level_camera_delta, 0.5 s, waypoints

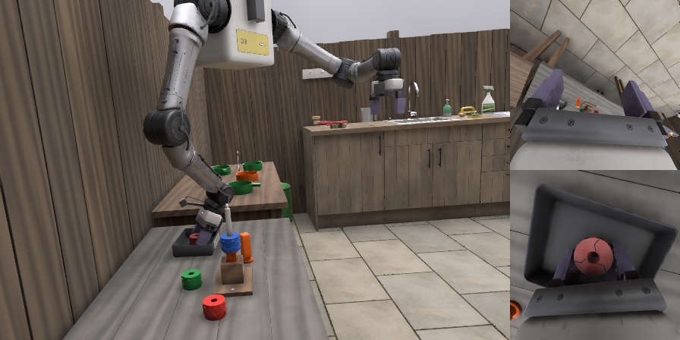R -223 442 1207, -47 86 -20, -40 0 92, 53. L 459 62 1318, -1 100 -3, 51 -3 -86, 94. Base. Camera 1188, -1 18 98, 100 7 0

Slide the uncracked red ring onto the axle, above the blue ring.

R499489499500500500513 L500500500 B500500500
